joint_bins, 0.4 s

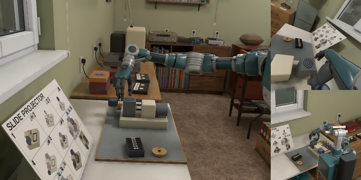R joints 77 30 -59 44 109 -84 -60, 675 -157 150, -11 20 -97, 31 94 15, 75, tips 15 1 125, 24 91 126, 6 91 126, -10 40 66, -21 40 59. Torso joints 576. Camera 460 1011 555, 14 -94 -31, -99 -16 4

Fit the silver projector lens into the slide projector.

117 140 137 140 129 156 175 199 128 128 128 128 128 128 128 128 128 128 128 128 128 127 128 128
